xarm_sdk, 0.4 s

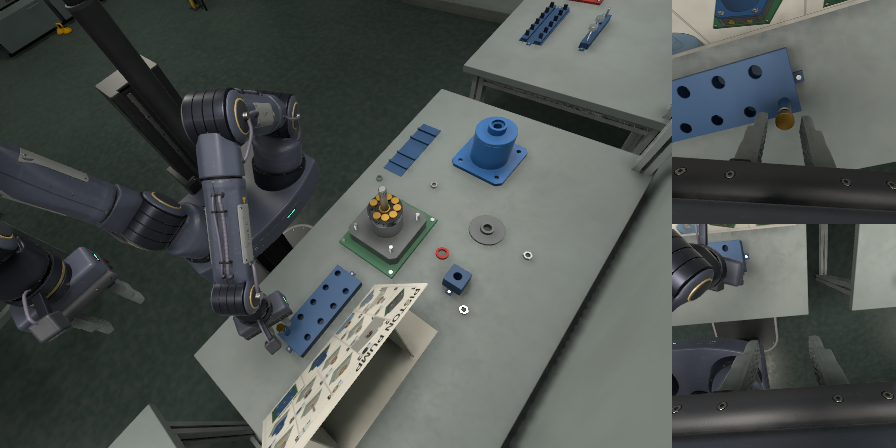R 302 -321 1202, 0 0 -100, 0 -100 0, 50. L 388 -188 893, 0 0 -100, -34 -94 0, 33. Base. Camera 733 -143 1649, -46 28 -84, 74 65 -19
right.set_servo_cartesian([301.9, -320.8, 1202.1, -179.9, 0.0, 0.0])
right.set_gripper_position(388)
left.set_servo_cartesian([387.5, -188.4, 892.5, -179.9, 0.1, -20.0])
left.set_gripper_position(255)
base.move(0.0, 0.0, 0.0)

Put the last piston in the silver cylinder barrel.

right.set_servo_cartesian([301.7, -320.6, 1202.2, -180.0, 0.0, 0.0])
left.set_servo_cartesian([387.8, -188.4, 886.1, -180.0, 0.0, -20.1])
base.move(0.0, -0.1, 0.0)
